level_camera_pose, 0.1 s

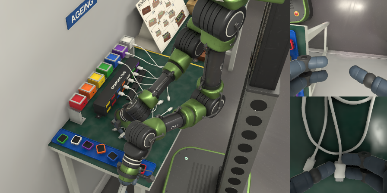R -97 1292 1009, -5 100 4, 79 7 -61, 10, tips 0 -13 129, 12 13 130, -12 15 130. L -62 1135 655, -7 100 3, -42 0 -91, 29, tips 0 24 130, 12 -23 130, -12 -23 131. Base. Camera 1292, 0 72 69, 100 0 0
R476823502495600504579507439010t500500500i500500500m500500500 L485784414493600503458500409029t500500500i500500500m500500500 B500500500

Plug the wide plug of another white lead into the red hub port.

R476823502495600505578507438000t500504498i500497499m500497499 Li500501500
